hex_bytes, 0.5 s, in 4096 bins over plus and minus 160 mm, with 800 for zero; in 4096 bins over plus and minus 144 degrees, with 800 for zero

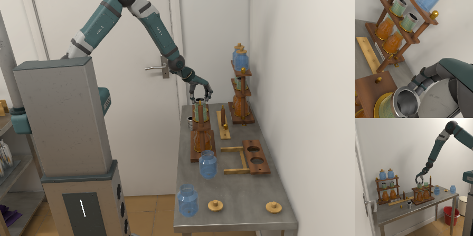R 58 611 1453, -1 100 1, 92 0 40, 51, tips 16 11 125, 24 78 126, 7 77 125. Base. Camera 847, -4 43 90, 100 9 0

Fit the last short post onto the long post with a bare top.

8067F36F58008008004E17FF7BC80180185D80280186B802800800800
